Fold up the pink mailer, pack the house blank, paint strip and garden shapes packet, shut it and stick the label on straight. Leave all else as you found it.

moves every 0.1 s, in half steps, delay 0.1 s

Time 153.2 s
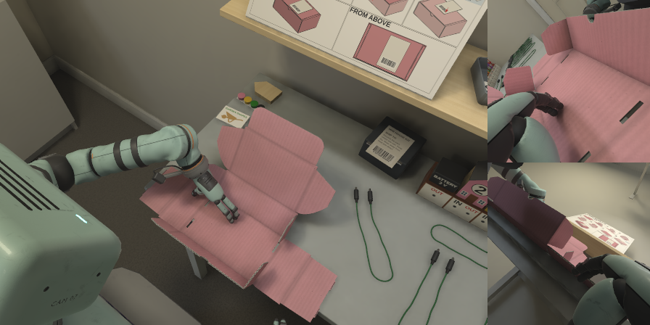C557 R518729283508557582505418557081t513484600i518595601m503595602e466688196 L479712354500600497419502558080t513521597i518400597m503399599e392680357

R522490536
R515472521e520502490
R509452506t500502502i500497502m500497502e524488465 Lt501500500
R507438502500492500500t500503501i500497501m500499500e543484451
R510428507502478499500t500513504i500490503m500495501e580486447
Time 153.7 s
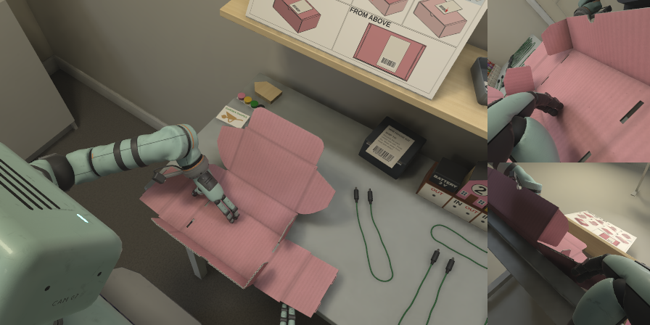C557 R522720288506558581504418558081t513485601i518593602m504592604e474688191 L479712354500600497419502558080t513521597i518400597m503399599e392680357

R520414520502448493500t500526505i499482505m500491502e648492459
R527404540503422483500t500528504i499482505m500491502e712490491 Lt501501500
R525404571502408469500t501531502i499479504m500487502 Lm502504502
R516410597502406459500t501522500
R490430601502430462500t501512498i500489498m500491499
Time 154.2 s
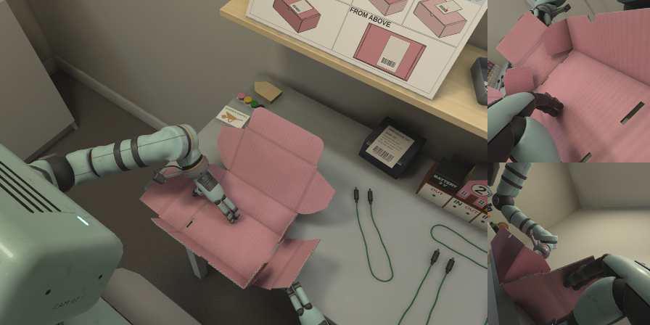C557 R526696303463561570450423540038t513521606i517568608m504576606e528684198 L480712354500600497419502558080t513522597i518400597m504400599e392680357

R464452590502458472500t500503498i501495498
R467472554503480483500t499482499i501507498 Lt499499500
Rt499476500i501515499m500505500
Rt499477500i500516499m500510501 Lt499499501m500503503
R500498500500500500500i500513499
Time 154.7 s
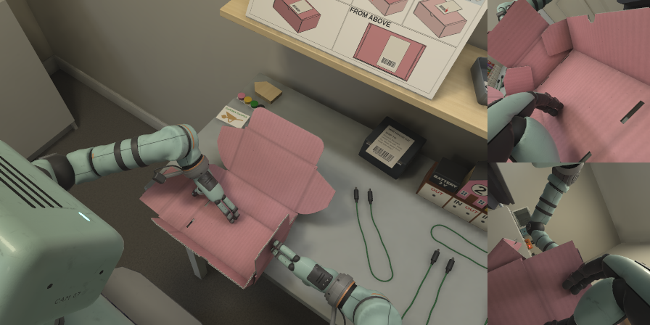C557 R521690315458566563433431527057t513505605i518574606m504576605e540682213 L479712354500600497419502558080t513522597i518400597m503399598e392680357

Ri500509499m500504500
Ri500506499
R499498498 Lm501503502
hold
R502498499i500499500m500498500
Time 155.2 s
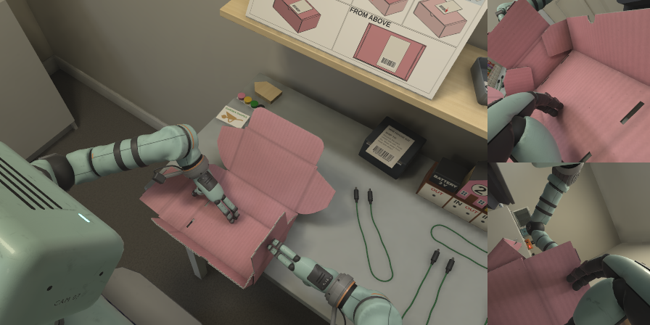C557 R521690315458566563432431527069t512499605i517582605m504580605e540682213 L479712354500600496419502558080t513522597i518400597m503399599e392680357

R521500487499498498500t500502500i500497501m500499500
R546506471498496497500t501513501i500489501m500495500
R556516461498496497500t501526499i500481501m500491500
R555526460t502532496i500479499m500489499 Lt500499500
R550532463t500491499i500506499m500503500
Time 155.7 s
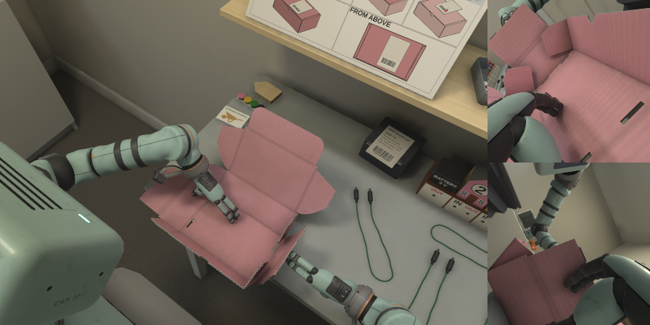C557 R532694307458567561431433526034t513521605i517564606m504571605e543679210 L479712354500600497419502558080t513522597i518400597m503399599e392680357

R544532468
R531500475 L498498497m501503501
R522458479 L496484495t500498501i500501501m501504503
R517436480 L492462493496502495500t500493504i500507504m500508504
R513430481t500501500i500499500m500499500e515476487 L484440492489502481500t500489506i500511507m500511505
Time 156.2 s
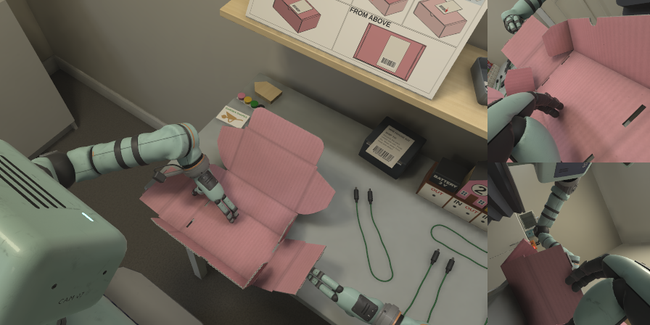C557 R541690301458567561431433526063t513502605i517577605m504577605e545674205 L479708354500600495419503559080t513519598i518402599m504404602e391678359

R491412494494500495500t500504500i500496500e519474491 L471436501486502473500i500511506m499512503
R465394513486502488500t500501500i500498500 L462444516484502475500t500493503i500512504m500511502
R439398532485504486500m500499500 L456458532484502475500t500494502i500514502m500510501e454504484
R424416545485504486500i500501500 L456472545483500473500t500490501i500511500m500512500
R415440553485504486500 L463486554483500473500t500492501m500506500
